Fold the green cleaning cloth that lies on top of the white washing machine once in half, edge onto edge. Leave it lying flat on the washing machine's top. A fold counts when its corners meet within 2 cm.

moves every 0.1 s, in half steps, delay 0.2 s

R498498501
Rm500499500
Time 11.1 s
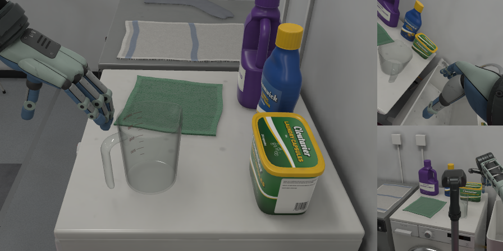C535 R464576364500600500600500503080t513490603i518589604m503590605r489590602l476588586e349549308

Ri498500500m500484499r500491501l500498501
Ri496500500m500463488r500464495l502480506
Ri496500500m501452468r502446473l505455497
Ri497500500m502463463r502455456l506448474
Rm502483472l504465460
hold
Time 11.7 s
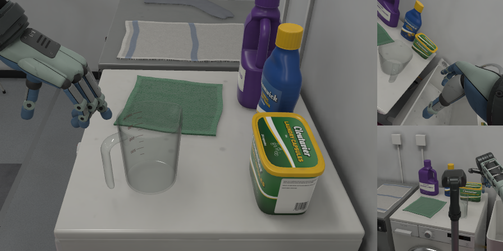C535 R464576364500600500600500503063t513490603i514589604m504541578r491537579l480545584e349549308

R500500500m500498494l500499486
Rt500501500m500500496r500501495l500501495
R509498510500498500500t500509501i500492501
R524498526500496500500t500512501i500489501
R540500547500494500500t500515501i500487501m500500499
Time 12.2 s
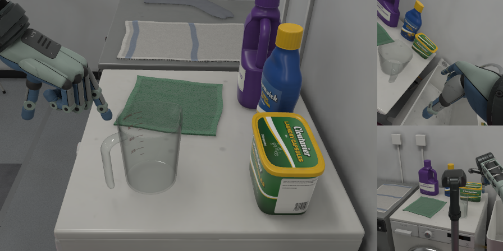C535 R464576365500600500600500503060t513490603i513589604m505537564r491534557l482532551e349549308

R551500562500492500500t500513500i500487500
R551500575499492498500t500502500i500497500
R548502586499490498500t500511500i500488500m500500499r500500499l501500499
R541504592500490500500t500505500i500496500m500499500r500499500l501500500
R533506593502490499500t500511499i500489499m500500499r500500499l500500499
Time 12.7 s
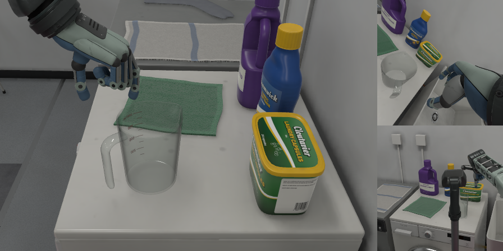C535 R477576381501600500599499510036t513506605i513572605m505537562r491534555l482533550e364542312

R523510593501490498500t501523495i502478495m500500497r500500498l500500498
R515514596499490498500t500503500i500495500m500501500r500501500l500500501
R508516593500490500500t500494501i499507501m500500501r500500501l500500501
R501516585502490499500e671496472
R496518580502490499500e676510481
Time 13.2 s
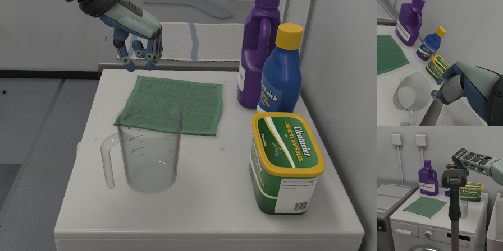C535 R484580410501600500598499520015t513520604i513558605m505537561r492534555l482533550e400535314

R491526586502490499500
R486534589499490498500
R481542585499490498500
R478550581502490499500
R474558576502490499500
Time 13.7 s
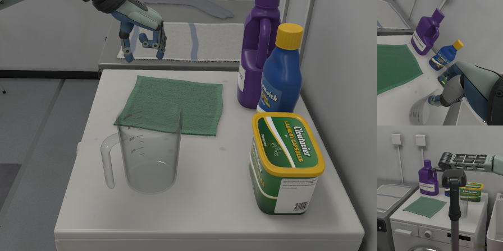C535 R482589433501600500596499529027t513512605i512566605m505537562r492534555l482533550e438541320

R472564568500490500500
R471570558500488500500
R472572548502490499500
R472572539502492499500
R475570530500494500500
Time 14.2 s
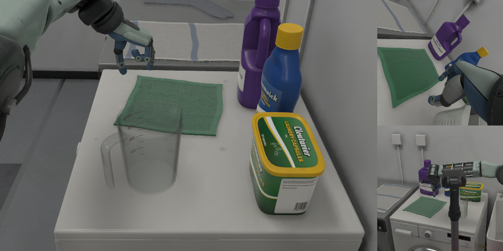C535 R475608452501600501592499538027t513512605i512566605m505537562r492534555l482533550e448548335

R479564523500496500500
R484554515e515516525
R486542508e514514519
R489530505
R494514502
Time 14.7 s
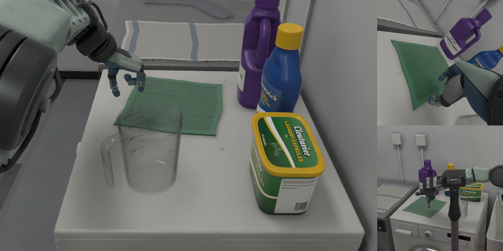C535 R469625458501600501591499541027t513512605i512566605m505537562r492534555l482533550e452553343

hold
hold
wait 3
R498494499
hold
hold
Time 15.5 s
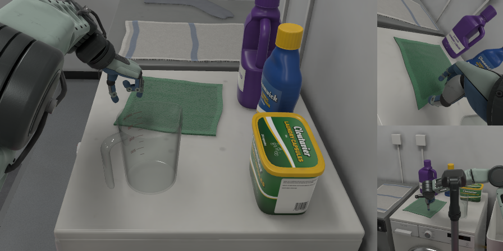C535 R469627458501600501591499541027t513512605i512566605m505537562r492534555l482533550e453553343

hold
hold
Re473488501
Re451478504
R496496499e447480505
Re452482506
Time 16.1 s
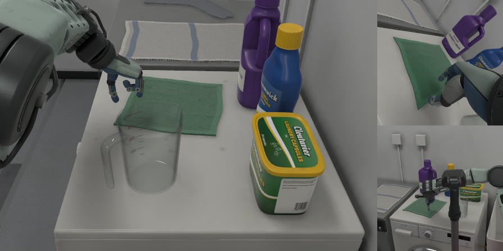C535 R469627458501600501591499541027t513512605i512566605m505537562r492534555l482533550e447551344

Re454484505
Re457488504
R499498498e464490504
Re478494502
hold
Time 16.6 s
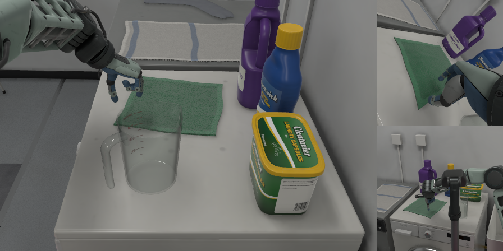C535 R469627458501600501591499541027t513512605i512566605m505537562r492534555l482533550e435547345

hold
R496516495
R495534491
R496540493
R496540495
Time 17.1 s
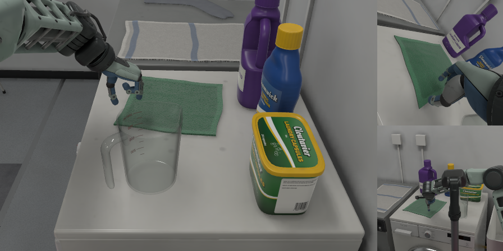C535 R468631457501600500591499541027t513512605i512566605m505537562r492534555l482533550e434547346

R497536497
R497528497
R497520497
R499514498
R500506500
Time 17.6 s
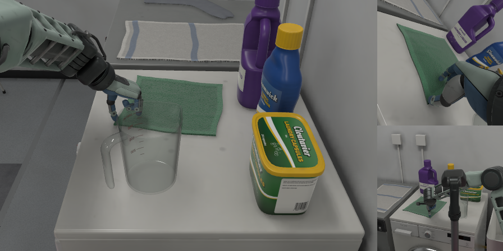C535 R468640456501600500591499541027t513512605i512566605m505537562r492534555l482533550e435548348

hold
hold
R498502499
R498506499
hold
hold
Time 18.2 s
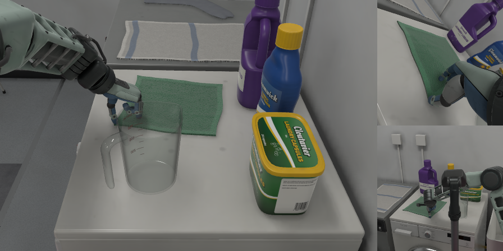C535 R468641457501600500591498541027t513512605i512567605m505537562r492534555l482533550e436549349

R502502499t500505500i500496500
R504500501t500506500i500495500
R507500502i500495500
R507500502t500505500i500495500
R505500503t500505500i500495500
R504502501i500495500
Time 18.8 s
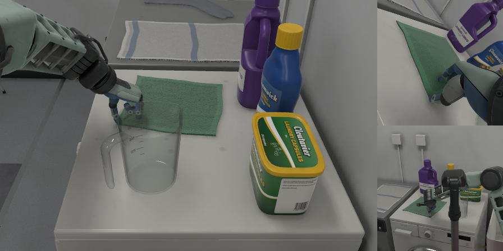C535 R469641457501600500591499541020t512517605i512562605m505537562r492534555l482533550e436549349

R504500501t500505500i500495500
R507500502t500505500i500495500
R507502502t500505500i500495500
R504500501t500505500i500495500
R504500501t500506500i500495500
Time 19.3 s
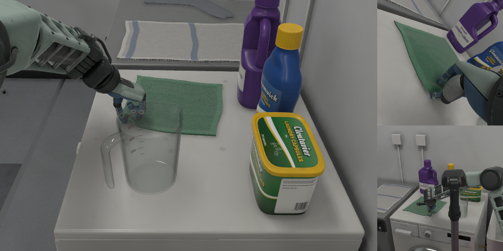C535 R471641458501600500591499541011t512522605i513555605m505537562r492534555l482533550e437550350

R505500503i501495500
R505500503t501506500i501495500
R502500501t501506500i501495500
Rt500506500i500495500
R500498500t500507499i500495499
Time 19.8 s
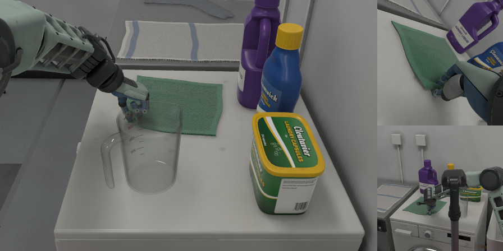C535 R472641458501600500591499541001t512528605i514548605m505537562r492534555l482533550e438550350

R505482503500506500500t500509499i501494499
R510460507500514500500t500505499i501493498
R519438515500522500500t501508497i501493498
R528424519500528500500t501514496i502487496m500500498r500500498l501500498
R539420520500532500500t501516495i502487495m500500497
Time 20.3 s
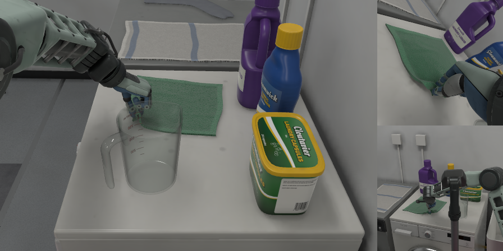C535 R475636460501600500594499535000t512530606i514546606m505537562r492534555l482533550e438551351

R547428518500530500500r500500497
R554442507500528500500m500500497l501500498
R555460495500524500500t502515495m500500497r500500498e521516515
R548478484502520499500r500500498l500500498e520510505
R540494478502516499500m500500497r500500498l500500498
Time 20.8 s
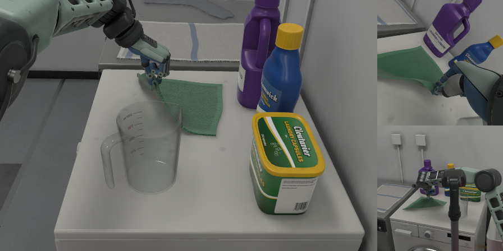C535 R488618464501600500600499507000t512532606i514546606m505537558r492534553l483533547e441555357

R521498486r500500498
R505498494499502498500m500500498r500500498l500500498
Rm500500498r500500498
Rr500501498l500501498
Rm500501498
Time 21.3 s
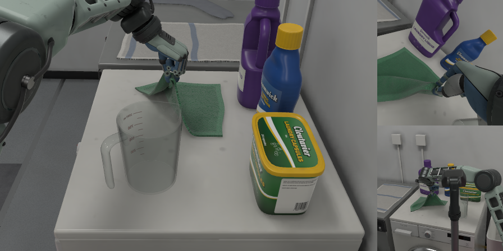C535 R495616461501600500600499498000t512532606i514546606m505537555r492534550l482533545e443555357

Rr500501499
Rr500501499l500501499
R505498494500504500500
R521506486501512502500
R535516477501518502500r499501499
R538528474500522500500
R538540474500524500500
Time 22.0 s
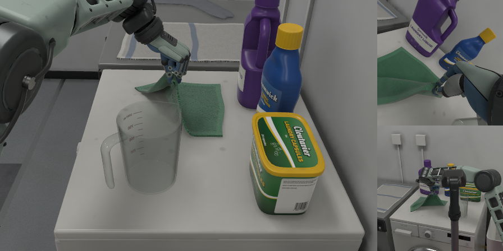C535 R498618459500600500600500492000t511532606i514546606m505538553r492535547l482535543e445556358

R533546478500524500500
R528544482500522500500
R523540485500520500500
R516536489500516500500
R512532490500512500500
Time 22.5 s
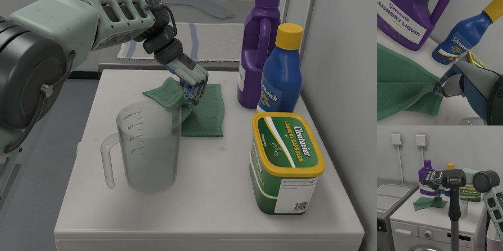C535 R508629453500600500596500471000t511532606i514546606m505538553r491536547l482535542e449561361

R508526491500508500500
R505518494
R503512497
hold
hold
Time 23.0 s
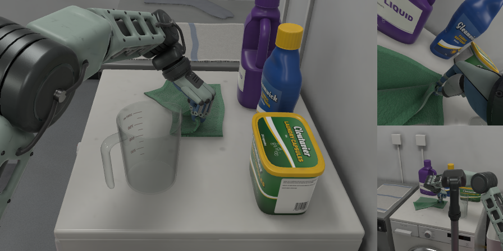C535 R511637452500600500593500463000t511532606i514545606m505538553r491536547l482535542e451563363

hold
R499496498t502513496i502488496
R503494495t502503498i501498499m500499502r500500501l500500502
R507482496500498500500t502489499i500512500m500500505r501499505l501498506
R506470498500496500500t502481499i499521499m500498507r501498508l501498507
R496460514499492498500t502480499i499522499m500499504
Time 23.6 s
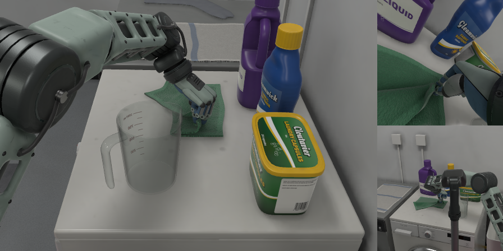C535 R512637451500600500593500463000t511531605i514546606m505537553r491536547l481535543e451563363

R482454532499490498500t500487499i499513499m500500502l500500503
R461466553500488500500t500495500m500501504r500500502
R445478568500484500500e490518532
R437488576499482498500m500500503
R438494574499484498500
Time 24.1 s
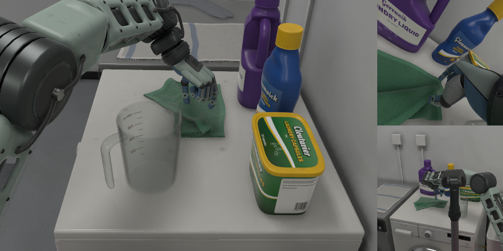C535 R507628460500600500596500472028t513511604i513567605m505537561r492534555l482533550e448564367

R441496569502486499500
R447498561502486499500
R455496553500488500500
R459498545500490500500
R469498536501492498500
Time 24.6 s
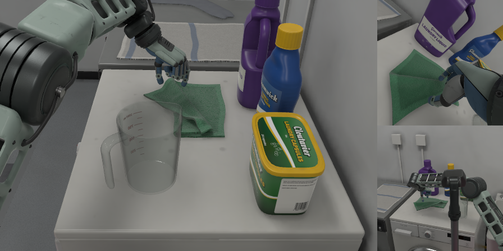C535 R493627478501600500599499485028t513512605i513567605m505537562r492534556l482533550e444570376

R475498528501494498500
R484498515500496500500
hold
hold
hold
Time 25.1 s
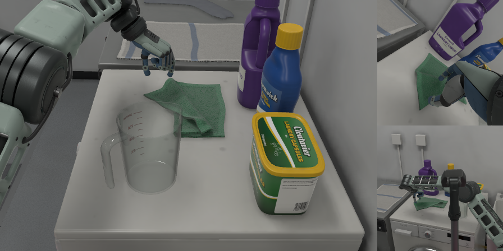C535 R485628487502600500600498492028t513512605i513567605m505537562r492534556l482533550e441574383

R496512495500492500500
R494528493500484500500
R494534493500482500500
R494534493500484500500
R494534495502488499500e513496488
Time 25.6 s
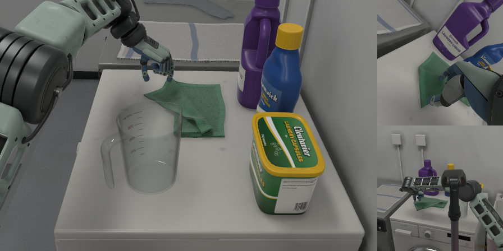C535 R484633487502600500600498501028t513512605i513567605m505537562r492534556l482533550e442572380

R494532495
R497524497
R498516499
hold
hold
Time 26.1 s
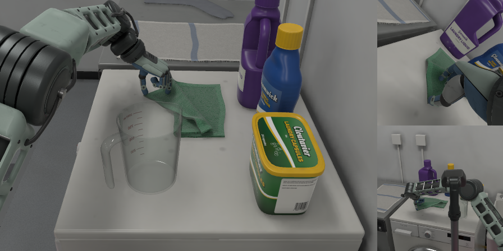C535 R484641486502600500600498506028t513512605i513567605m505537562r492534556l482533550e444572379

hold
R501498498t500505499i500496500
R504498499i500495500
R506498500t500505500
R506498498t500504500i500496500
R506498498i500496500
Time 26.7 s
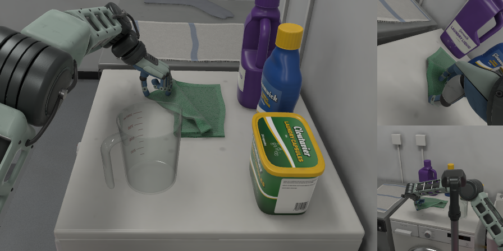C535 R484642486502600500600498506023t513515604i513564605m505537562r492534556l482533550e445573379

R506498498t500504500i500496500
R506498498t500504500i500496500
R506498498i500496500
R506498498t500504500i500496500
R506498498t500504500i500496500
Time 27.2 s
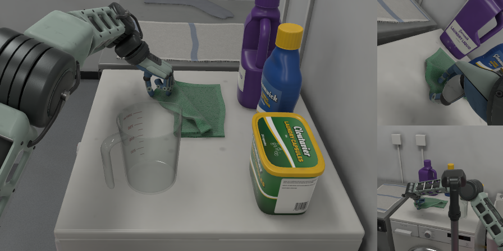C535 R486642486502600500600498506016t513519604i513558605m505537562r492534556l482533550e445573379

R506498498t500504500i500497500
R506498500t500504500i500497500
R506498500t500504500i500497500
R504498499t500504500i500497500
Rt499505500i500497501
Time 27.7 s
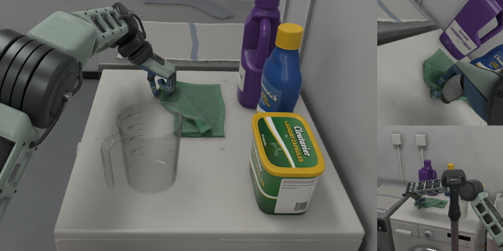C535 R488642486502600500600498506008t513524604i513552605m505537562r492534556l482533550e446574380

R499494498i500497501
R501482498499494498500t500505500i501496500
R506466500501486496500t500505500i501493500
R513450502502480493500t500505500i501493499
R522444504504476491500t500506500
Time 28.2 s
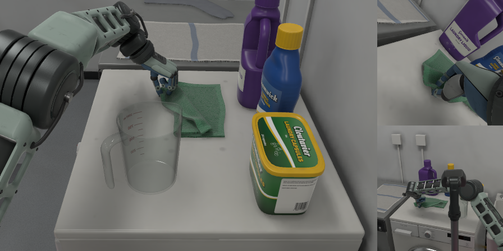C535 R489639486503600500599497510000t512529605i514548606m505537562r492534556l482533550e446572378

R536448508503474489500t500507499i501493498
R548458513503472489500t500509499i501492498
R552480516504472491500t500507498i501493498
R556498515505474490500t501512496i502488496m500500498r500500498l500500499
R547518511504476491500t501514495i503485495m500500497l501500498
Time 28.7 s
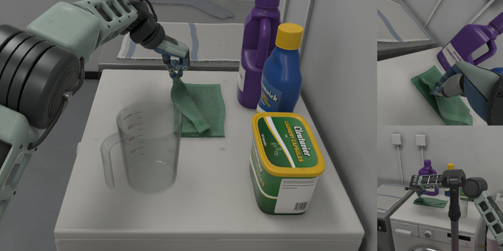C535 R498628489510599504595489530000t513531606i513547606m505537562r492534556l482533550e448570374

R533528507504480493500r500500497
R520532505503484495500m500500497l501500498e523508493
R513528502501490496500m500500497r500500498l500500498e518508497
R506522500501494498500r500500498l500500498
R502514499m500500497r499500498l500500498
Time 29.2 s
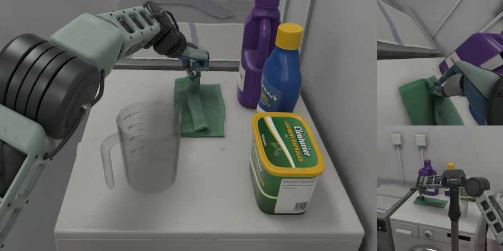C535 R510634492516598509585481550000t515531606i516545606m505537559r492534553l483533548e456573373

R499506498r499500498l500500498
R498500499m500500498r500500498
Rm500500498r500501498l500500498
Rm500500498r500501498l500501498
Rm500501498
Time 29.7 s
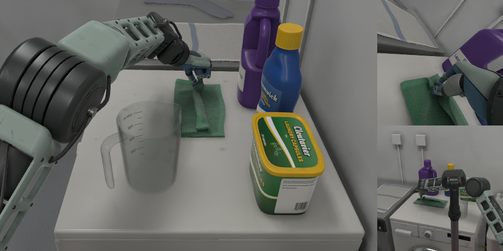C535 R511637493517598510584480551000t515531606i516545606m505537555r492534550l482533545e456573373

Rr500501499
Rr500501499l500501499
R499496498i500487495
R502496499t499505497i499496498m500499502r500500501l500500501
R502492501t498491499i497511500m500498506r500499503l501499505
R505482503500504500500t498482499i497519500m500499506r500499507l500499504
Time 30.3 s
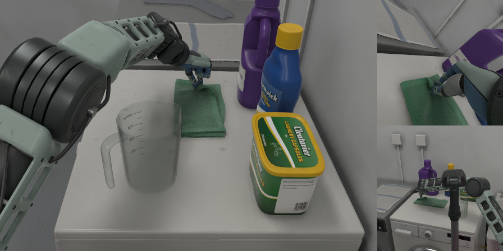C535 R511637493517598510584480551000t515531606i516545606m505538553r492535547l482535543e457574373

R504466501499508502500t499480499i498522498m500500505l500499503
R500450494499510504500t500486499i499515499m500500502
R496434485499512504500t500495499i500506499m500500504l500500501
R484426467498516507500t500499500i500501500r500500501l500500501
R471422450498520509500l500500501
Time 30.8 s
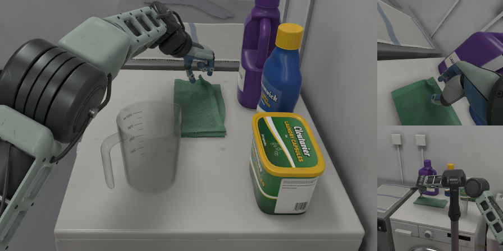C535 R512631493515598509587482547026t513513605i513566605m505536559r492534554l482533547e456574373

R462430432496522507500l500500501
R453444422496522507500l501499502
R450460419496520509500e471446442
R450472419496520509500l501500501e473452441
R453482424498518507500
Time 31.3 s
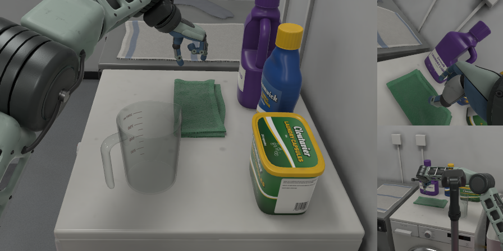C535 R503612476509600504595490529027t513512604i513567605m505536563r492534555l482533549e447559361

R455488432498516507500
R463494438498516507500
R467498449497512505500
R471498458497510505500
R478498467497508505500
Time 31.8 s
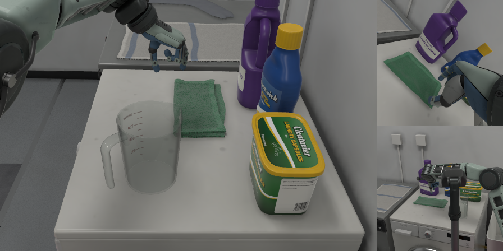C535 R491609457502600501599498513027t513512604i513567605m505536563r492534555l482533550e439549348

R488498481
hold
hold
hold
hold
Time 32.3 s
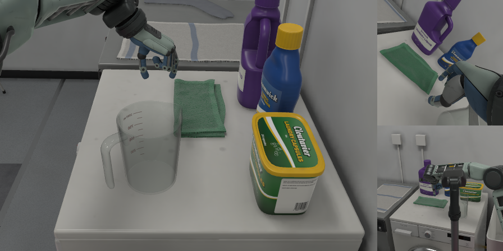C535 R488609451500600500600500509027t513512604i513567605m505536563r492534555l483533550e437548345

hold
hold
hold
hold
hold
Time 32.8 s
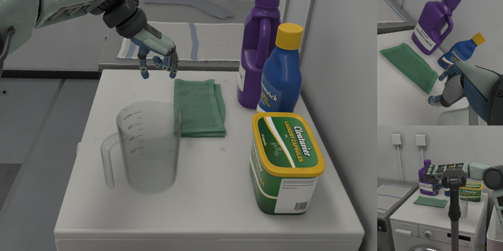C535 R488609452500600500600500509027t513512604i513567605m505536563r492534555l483533550e437548345

hold
hold
hold
hold
hold
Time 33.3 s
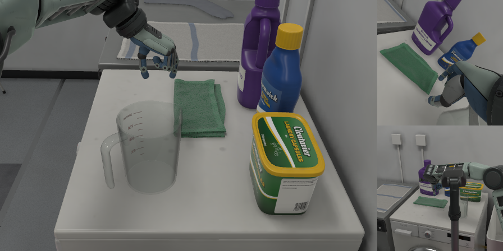C535 R488609452500600500600500509027t513512604i513567605m505536563r492534555l483533550e437548345

done
